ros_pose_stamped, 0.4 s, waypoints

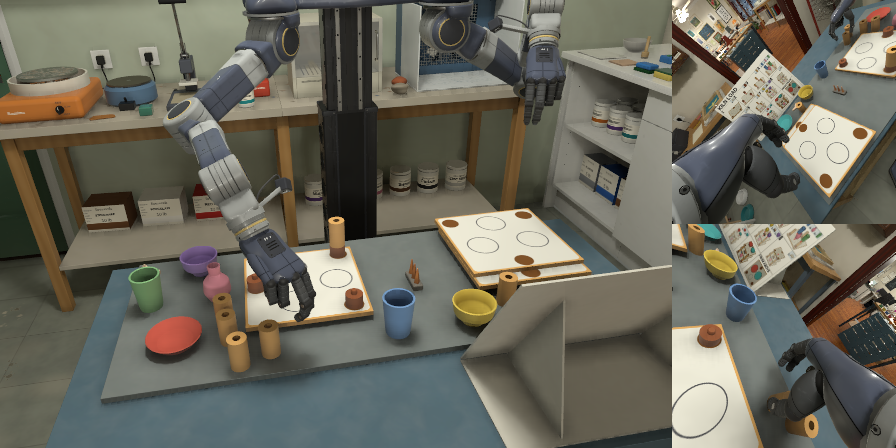R 641 -255 100, -1 0 -100, 80 61 0, 50, tips 15 14 124, 24 79 126, 6 79 125, -10 40 66, -21 39 60. L 356 311 301, -1 0 -100, -93 38 1, 49, tips 15 -15 124, 23 -79 125, 7 -79 125, -10 -40 66, -22 -39 59. Base. Camera 1366 -284 649, -86 14 -48, 18 98 -3
right_pose: {position: {x: 0.6415, y: -0.2551, z: 0.0995}, orientation: {x: -0.444, y: -0.896, z: 0.001, w: 0.003}}
right_gripper: {position: 0.0498}
right_thumb: {thumb_x: 0.0149, thumb_y: 0.0143, thumb_z: 0.1244}
right_index: {index_x: 0.0240, index_y: 0.0790, index_z: 0.1256}
right_middle: {middle_x: 0.0060, middle_y: 0.0792, middle_z: 0.1254}
right_ring: {ring_x: -0.0098, ring_y: 0.0398, ring_z: 0.0659}
right_little: {little_x: -0.0214, little_y: 0.0389, little_z: 0.0596}
left_pose: {position: {x: 0.3565, y: 0.3114, z: 0.3011}, orientation: {x: 0.558, y: -0.830, z: -0.001, w: 0.002}}
left_gripper: {position: 0.0486}
left_thumb: {thumb_x: 0.0151, thumb_y: -0.0154, thumb_z: 0.1240}
left_index: {index_x: 0.0233, index_y: -0.0787, index_z: 0.1254}
left_middle: {middle_x: 0.0068, middle_y: -0.0792, middle_z: 0.1248}
left_ring: {ring_x: -0.0097, ring_y: -0.0404, ring_z: 0.0661}
left_little: {little_x: -0.0216, little_y: -0.0394, little_z: 0.0595}
base: {forward: 0.0000, left: 0.0000, turn_left: 0.000}

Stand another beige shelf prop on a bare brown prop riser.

right_pose: {position: {x: 0.6580, y: -0.2933, z: 0.0978}, orientation: {x: -0.502, y: -0.865, z: 0.002, w: 0.002}}
right_gripper: {position: 0.0503}
right_thumb: {thumb_x: 0.0150, thumb_y: 0.0136, thumb_z: 0.1245}
right_index: {index_x: 0.0240, index_y: 0.0789, index_z: 0.1256}
right_middle: {middle_x: 0.0059, middle_y: 0.0793, middle_z: 0.1254}
right_ring: {ring_x: -0.0098, ring_y: 0.0399, ring_z: 0.0661}
right_little: {little_x: -0.0208, little_y: 0.0390, little_z: 0.0590}
left_pose: {position: {x: 0.3565, y: 0.3113, z: 0.3011}, orientation: {x: 0.558, y: -0.830, z: -0.001, w: 0.003}}
left_gripper: {position: 0.0488}
left_thumb: {thumb_x: 0.0152, thumb_y: -0.0151, thumb_z: 0.1240}
left_index: {index_x: 0.0233, index_y: -0.0789, index_z: 0.1255}
left_middle: {middle_x: 0.0068, middle_y: -0.0794, middle_z: 0.1249}
left_ring: {ring_x: -0.0098, ring_y: -0.0404, ring_z: 0.0662}
left_little: {little_x: -0.0214, little_y: -0.0388, little_z: 0.0588}
base: {forward: 0.0000, left: -0.0001, turn_left: 0.000}
